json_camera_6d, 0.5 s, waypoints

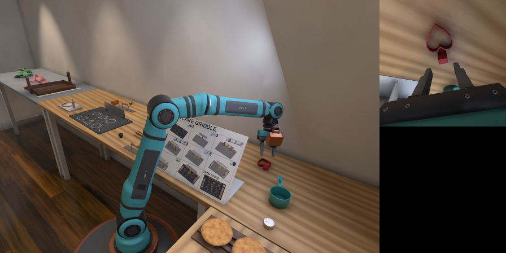R 397 141 1136, -5 99 14, 100 5 -3, 48. Base. Camera 695, 3 -90 -43
{"arm": {"position": [0.397, 0.141, 1.136], "rotation": [0.040, -0.133, 0.990, 0.998, 0.050, -0.034], "gripper": 0.048}, "base": [0.000, 0.000, 0.000]}

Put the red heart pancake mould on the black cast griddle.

{"arm": {"position": [0.396, 0.197, 1.147], "rotation": [0.072, -0.130, 0.989, 0.996, 0.064, -0.064], "gripper": 0.048}, "base": [0.000, 0.000, 0.000]}
